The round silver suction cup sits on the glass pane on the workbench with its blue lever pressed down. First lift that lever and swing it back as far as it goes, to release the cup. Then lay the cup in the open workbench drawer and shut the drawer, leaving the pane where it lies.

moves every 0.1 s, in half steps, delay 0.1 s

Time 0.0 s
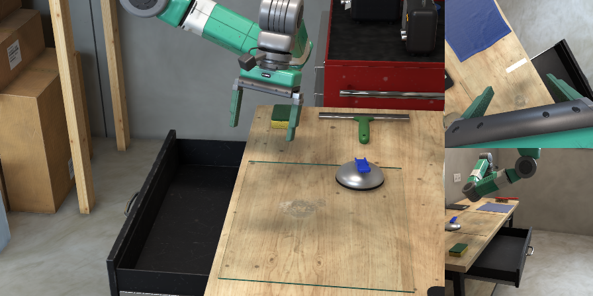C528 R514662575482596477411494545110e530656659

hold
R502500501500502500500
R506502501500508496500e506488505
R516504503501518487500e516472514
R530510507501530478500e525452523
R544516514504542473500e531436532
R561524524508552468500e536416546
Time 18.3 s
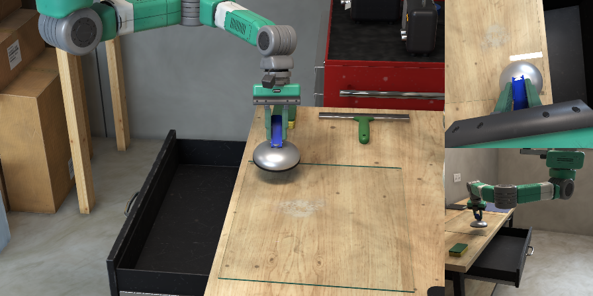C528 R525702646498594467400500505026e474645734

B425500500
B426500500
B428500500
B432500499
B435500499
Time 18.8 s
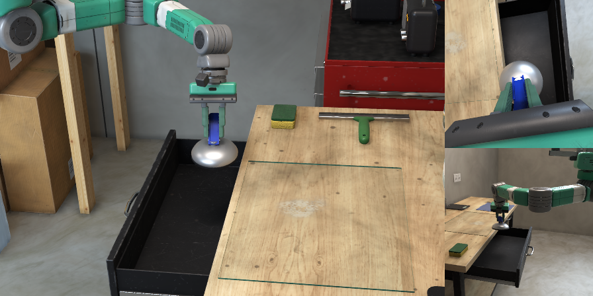C528 R484702652498594467400500505026e436645739

B441500500
B447500500
B453500500
B462500500
B470500500
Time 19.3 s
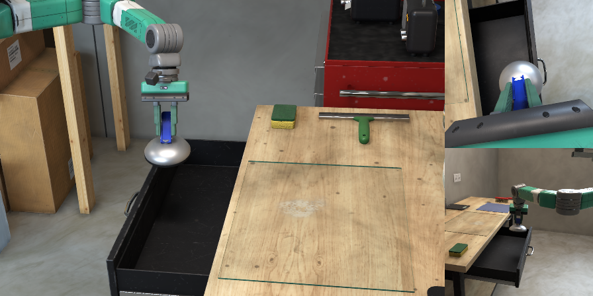C528 R456703656498594467400500505026e407645744

B478500500
B486500500
hold
hold
hold
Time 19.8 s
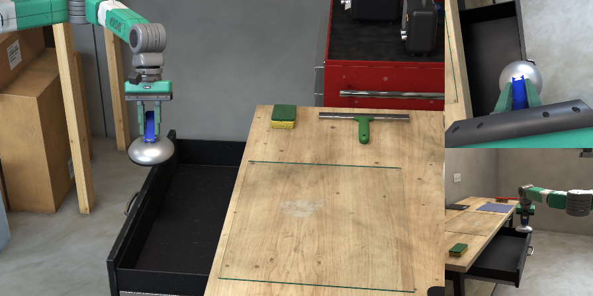C528 R448703657498594467400500505026e397645745

hold
hold
hold
R531510495500484500500
R562524489500466500500
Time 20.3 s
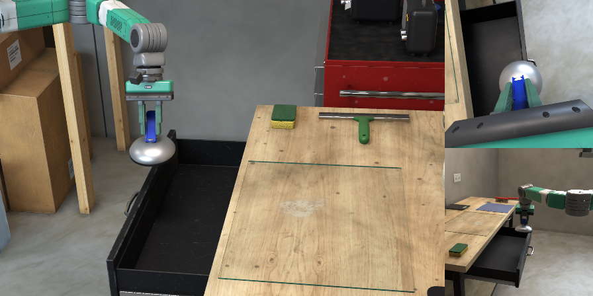C528 R449703657498594467400500505026e397645745

R589534484500450500500
R594538484500446500500
R591544485501442498500
R579546486501442498500
R551548491499444497500
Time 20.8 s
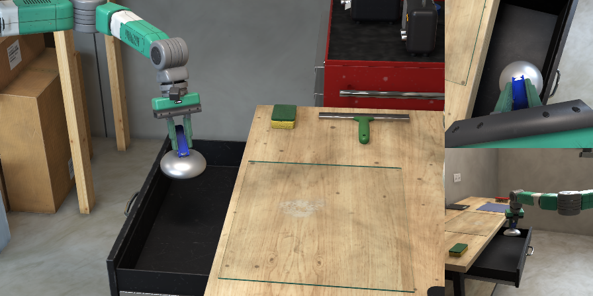C528 R470712653512594469407499463026e404648736

R529554494498442499500
R511560496500442500500
R502560496500442500500
R499560497501444498500
R498560499500442500500
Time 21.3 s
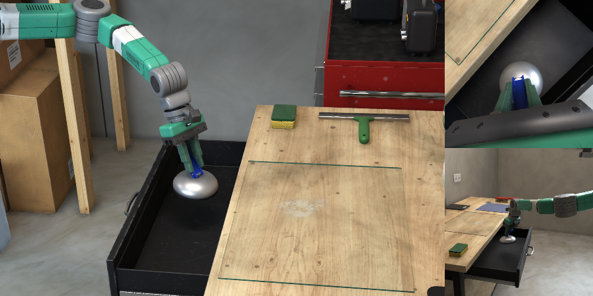C528 R475727652525594478436500423026e406652730

R497560496500444500500
R499560497500444500500
R496568498500450500500
R496574498500458500500
R497568501500474500500
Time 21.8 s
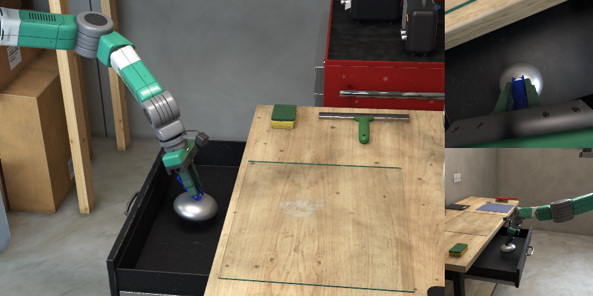C528 R475743652532594492477500403026e407660724

R499556502
R499532502
hold
hold
R500498500
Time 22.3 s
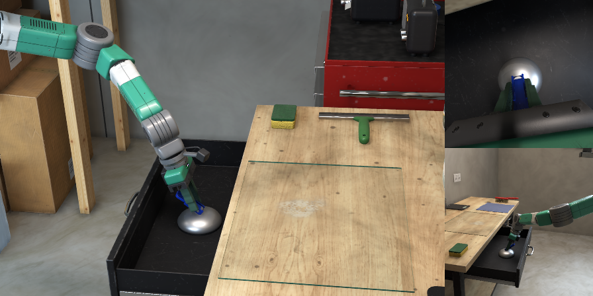C528 R474753652533594495485500401026e407667720

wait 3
R500500500500500500520
hold
R500500500
hold
R500498500
R493474501
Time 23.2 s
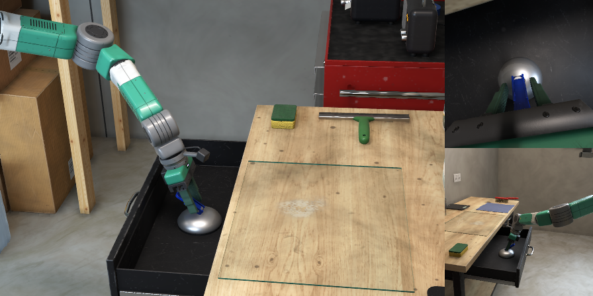C528 R474753652533594495485500401046e407667720

R481444502
R469416505
R457402507500500500491
R436412510
R413432512501500498489
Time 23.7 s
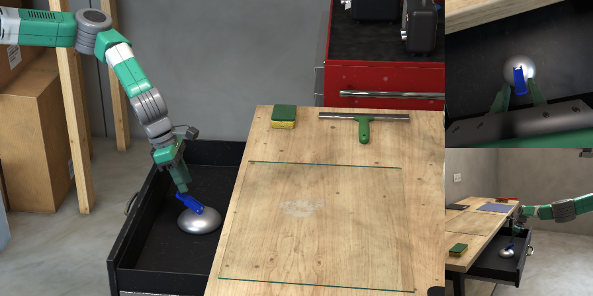C528 R467735653534594494485500401037e406659727

R393464516
R382484516499500497488
R380500517499500497500
R378502516499500497493
R381510515
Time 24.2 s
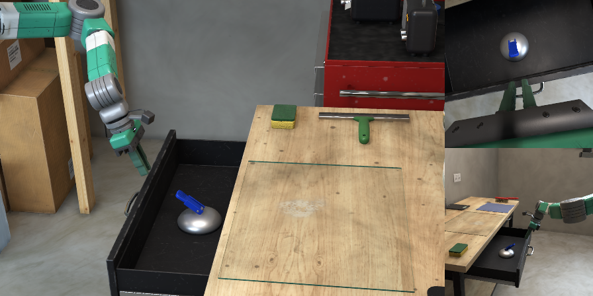C528 R441729656536593494484500401005e399655741

R387522516501500498495
R415556511501500498500
R446588506e485552500
R480610500500500500500e490558489
R501612498e491558482
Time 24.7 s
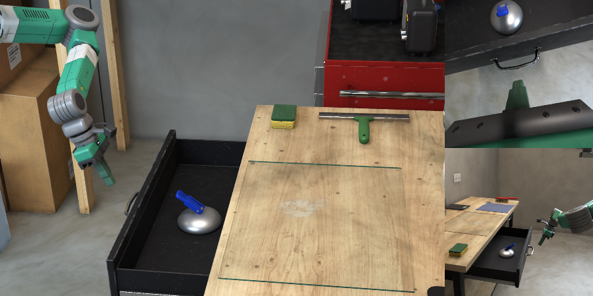C528 R420741659538592494484500401000e393663746

R527584495e499540479
R550546492499500497500e507518479
R562516491
R556504493500500496500
R559500492499500493500
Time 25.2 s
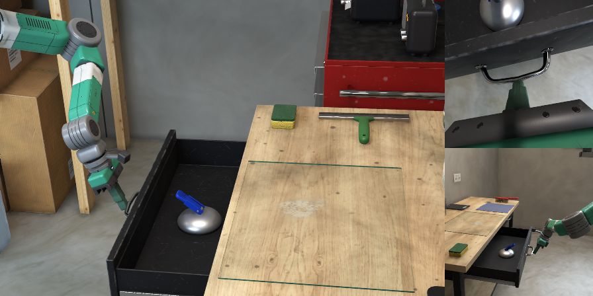C528 R428756658538592494484500401000e393671741

R587498488497498488500
R616496483497498483500
R628496480498500481500e526498464
R633494480498500481500e526500459
R635494481496500480500e525500456
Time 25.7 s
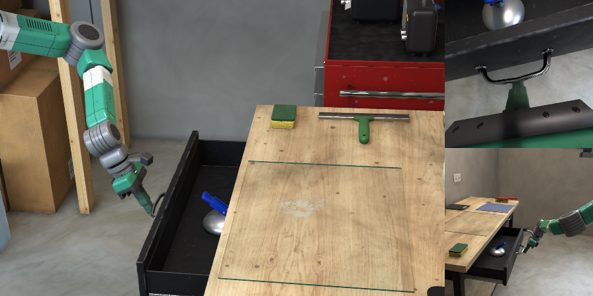C528 R448757654547588493484500401000e397671736

R637492480497500479500e525502452
R635490481497500479500
R635490481497498479500
R635488481497498479500
R630488481498500481500e522504433
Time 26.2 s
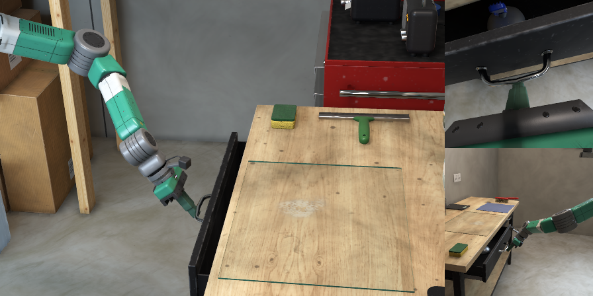C528 R478758650559580490485500401000e403673724

R622488484499500484500e522500429
R606488486499500488500e521494431
R587488490e515498439
R565488493e511498452
R546486495
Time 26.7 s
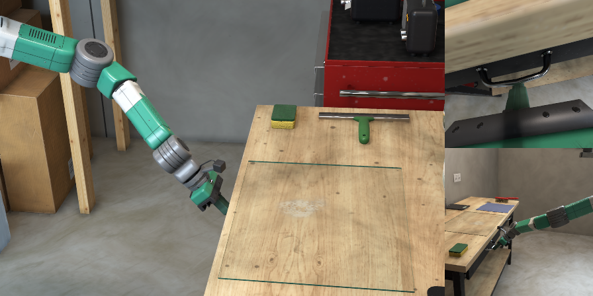C528 R501759646565576490484500401000e408673706

R537488497
R530488497
R525488498
hold
hold
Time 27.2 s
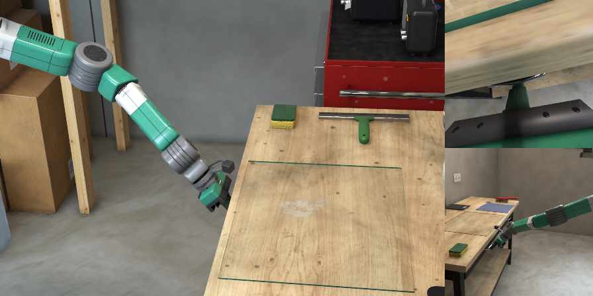C528 R505759646565575490484500401000e409674700

R485486504499498497530
R447480510499498502540
R409466515499500511540
R390462517501500521540e493458585
R405452515504500524540
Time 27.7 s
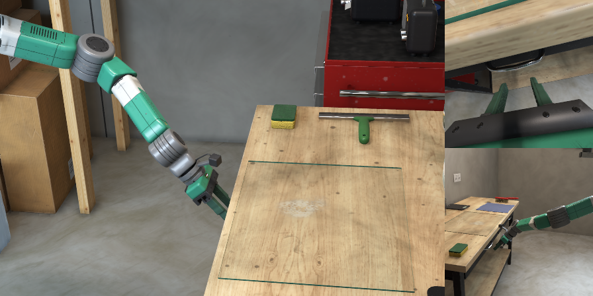C528 R493754648562578490485499401057e407672711

R424454511505500522540
R453474507502500514522
R479490503501500507500
hold
hold
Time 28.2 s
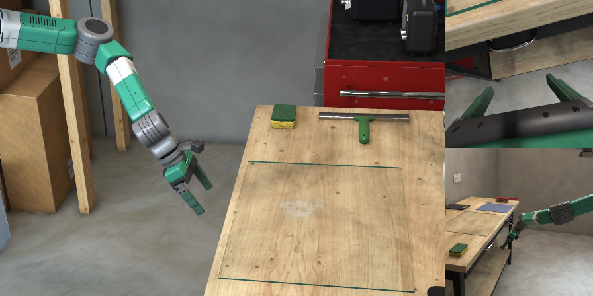C528 R481747650553585492485500401110e407664722

hold
hold
hold
hold
hold
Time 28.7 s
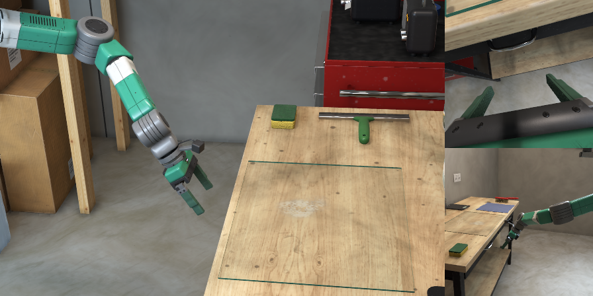C528 R481747650552585492485500401110e407664722

hold
hold
hold
hold
hold
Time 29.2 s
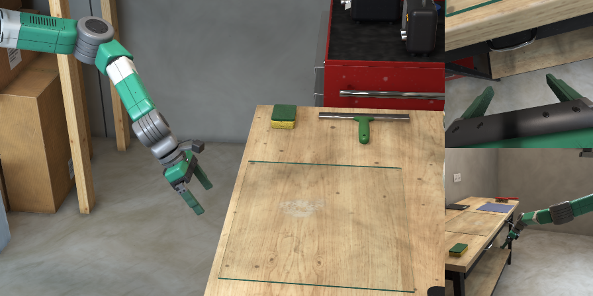C528 R481747650552585492485500401110e407664722

done
